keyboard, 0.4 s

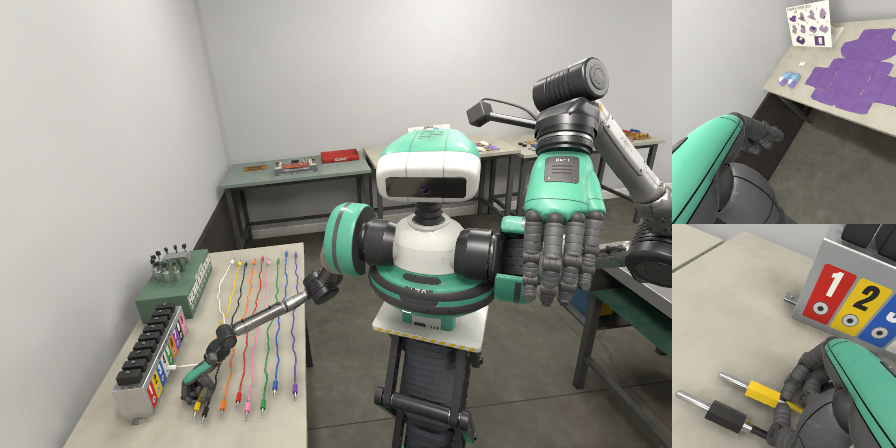R -501 950 882, 3 94 -34, -100 0 -7, 0, tips 18 36 106, 19 52 107, 7 44 71, -10 40 63, -21 39 57. L 223 266 427, 0 100 0, 42 0 91, 96, tips 15 12 123, 21 -106 124, 4 -106 125, -13 -107 122, -28 -104 102. Base. Camera 1766, -4 40 91, 100 9 0

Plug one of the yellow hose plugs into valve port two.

R> r33 thumb -2 -6 6 index -3 4 7 middle 0 0 -4 ring 0 0 -3 little 0 1 -3
